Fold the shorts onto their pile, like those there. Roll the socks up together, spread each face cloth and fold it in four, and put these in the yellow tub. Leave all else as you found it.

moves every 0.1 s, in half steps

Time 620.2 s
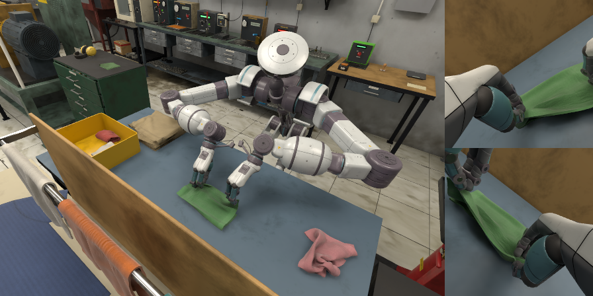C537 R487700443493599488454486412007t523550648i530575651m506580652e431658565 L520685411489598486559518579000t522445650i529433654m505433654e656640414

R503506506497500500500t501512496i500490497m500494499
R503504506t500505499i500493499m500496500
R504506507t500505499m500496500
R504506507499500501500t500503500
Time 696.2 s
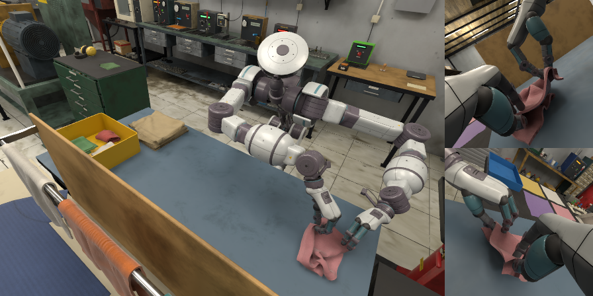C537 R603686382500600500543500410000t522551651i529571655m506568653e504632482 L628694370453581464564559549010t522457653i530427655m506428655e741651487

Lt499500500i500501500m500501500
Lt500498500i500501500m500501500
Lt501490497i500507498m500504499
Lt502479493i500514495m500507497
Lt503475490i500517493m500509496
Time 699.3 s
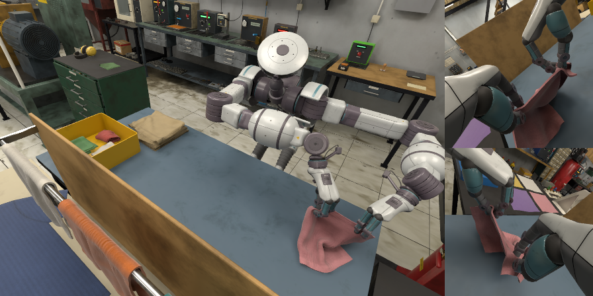C537 R601672390500600500516500401000t523552651i532571655m506568653e501620484 L632673368470594483580534549000t522451652i531431654m506436653e738640478

hold
R497490500501500501500 L501488496
R494476500501502501500 L499474496501502499500
R490460499501506501500 L491454494500504497500
R486450497500508500500 L484442493500506497500
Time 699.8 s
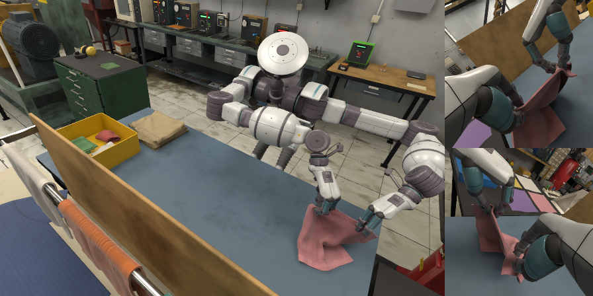C537 R601668389500600500514500401000t522552651i532571655m506568653e502618484 L631669368471594484581533548000t522451652i531431654m506436653e737640476

R480440495500508500500e497464509 L477434492501506496500
R474438495501508501500e496456510 L470432493
R470436493501508501500e497434517 L463430492501504499500e476496459
R466438495500508500500e495432520 L459432493
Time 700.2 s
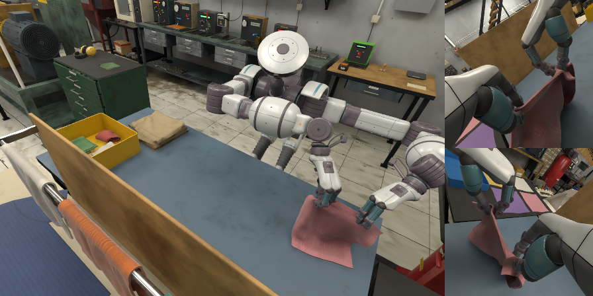C537 R596657388500600500508500400000t522552651i532570655m506568653e502609486 L626655367472595485583532546000t522451652i531431654m506436653e733637469

R456438493499508501500e482448524 L450432493
R443436495497508500500e473460524 L439430496
R429436498497508500500 L426430498499500499500
R417434499497508500500 L418432498
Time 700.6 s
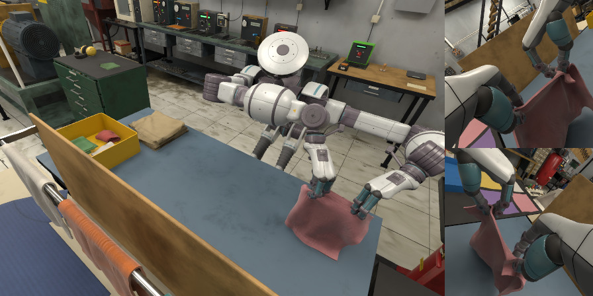C537 R586644387500600499502499400000t522551651i532570655m506568653e497600491 L614642366472595486583531546000t522451652i531431654m506436653e727636459

R408438502496506499500 L409434498
R402444502494506500500 L407440498
R401456501496506501500 L405450499
R405464499499506501500 L408458499
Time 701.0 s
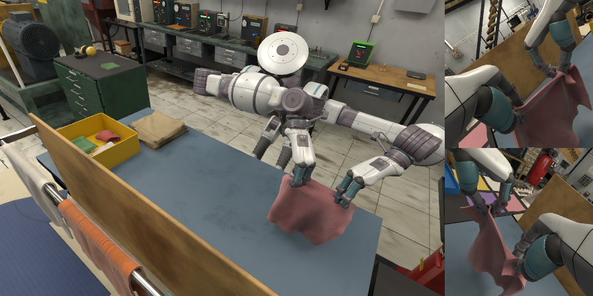C537 R567633387500600495498495400000t522552651i532570655m506568653e486597498 L596629366472595486583531545000t522451652i531431654m506436653e716631447

R409474498500506500500 L412470498
R414480499500506500500 L414476496
R415484498500506500500 L415482495e446478458
R414484496500506500500 L417484496e445474459
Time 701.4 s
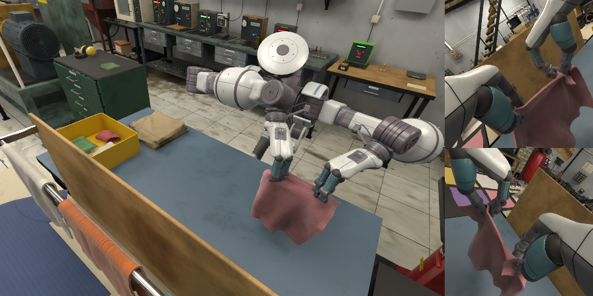C537 R549628387500600495493495400000t522552651i532570655m506568653e477598504 L578624366473595486584531546000t522451652i531431654m506436653e704627437

R414486496500506500500 L417486496
R415490498 L417488496
R422494496500504503500 L424492495
R433496496 L436496496
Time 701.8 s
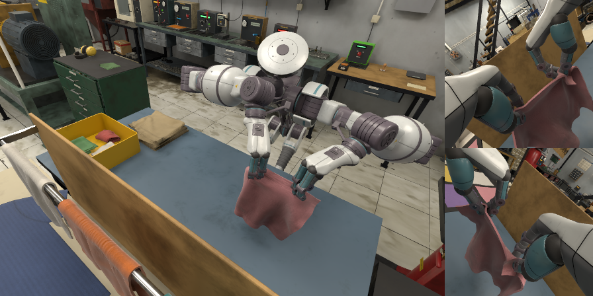C537 R533626386500600495490495401000t522552651i532570655m506568653e471599508 L562622365472595486584531545000t522451652i531431654m506436653e693623429

R452498498500504500500 L455498498
R469500500500502500500e486498514 L472498497
R484500499 L487498499
R494498500
